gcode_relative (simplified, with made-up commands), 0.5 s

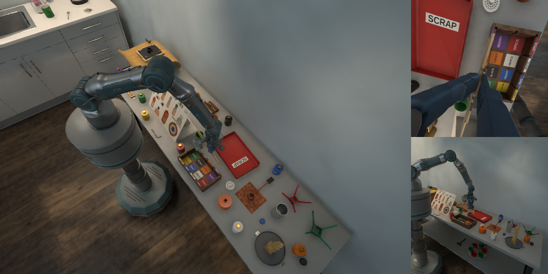R 275 -536 991, 3 4 -100, -90 44 -1, 3. Base. Camera -246 -814 2090, 45 28 -85, 55 -84 2

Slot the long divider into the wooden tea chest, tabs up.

G91 G1 X-90.2 Y-5.7 Z-35.7 A-0.4 B0.2 C6.0 S0.0
